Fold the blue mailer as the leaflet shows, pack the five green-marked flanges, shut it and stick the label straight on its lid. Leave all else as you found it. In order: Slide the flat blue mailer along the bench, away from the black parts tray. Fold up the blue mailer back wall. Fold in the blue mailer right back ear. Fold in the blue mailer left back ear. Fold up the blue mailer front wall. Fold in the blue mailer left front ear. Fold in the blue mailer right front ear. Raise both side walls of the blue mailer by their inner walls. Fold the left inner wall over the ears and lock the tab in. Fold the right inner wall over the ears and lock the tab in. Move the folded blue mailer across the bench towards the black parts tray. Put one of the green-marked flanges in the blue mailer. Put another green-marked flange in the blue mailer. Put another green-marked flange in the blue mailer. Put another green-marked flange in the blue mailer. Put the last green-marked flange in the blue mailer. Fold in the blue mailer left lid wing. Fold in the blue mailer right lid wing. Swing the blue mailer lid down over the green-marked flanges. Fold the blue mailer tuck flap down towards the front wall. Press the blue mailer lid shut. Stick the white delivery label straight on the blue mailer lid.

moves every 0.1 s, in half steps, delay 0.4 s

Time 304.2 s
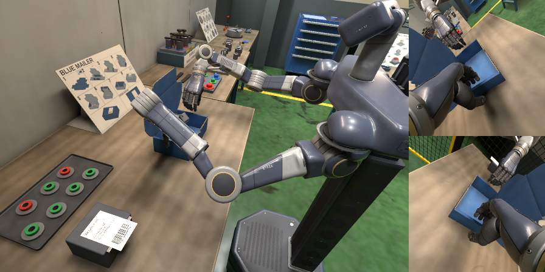C537 R499631483500600498469499405042t515518624i521575625m504575626r488576622l472578609e573610517 L477631417500600501468501405042t515482624i521425625m504425625r487424622l473422609e520613351

hold
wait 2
R501510501 L500510500
R499520501 L499520501
R499522501 L499522501
R501520499 L501520501
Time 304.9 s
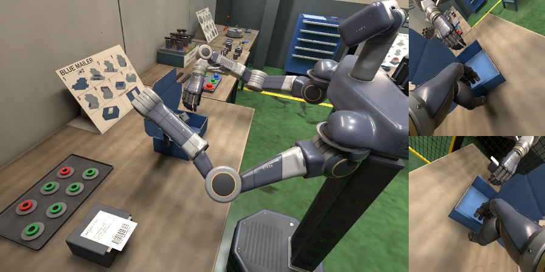C537 R499631483500600499469499405042t515518624i521575625m504575626r488576622l472578609e573610517 L477631418500600501468501405042t515482624i521425625m504425625r487424622l473422609e520613351

R503518500 L503518500
R504522502m500502501 L501516499
R503524503 L501514499
L500512497
R503522503m501503503 Li500502500m500502500
